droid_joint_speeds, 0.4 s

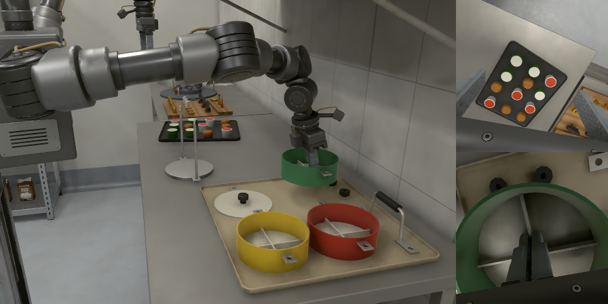R joints 100 16 -117 58 -65 10 -38, 716 -249 81, 24 -4 -97, -14 -99 0, 3. L joints -15 141 22 108 -69 45 134, 427 435 336, 0 0 -100, 0 100 0, 110. Torso joints 727. Base. Camera 133 -1055 484, 36 87 -35, 92 -38 0

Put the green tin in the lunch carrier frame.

[0.37, 0.00, 0.10, 0.65, -0.23, 0.02, 0.50, 1.00, 0.00, 0.00, 0.00, 0.00, 0.00, 0.00, 0.00, 0.00, 0.000, 0.000, 0.000, 0.000]
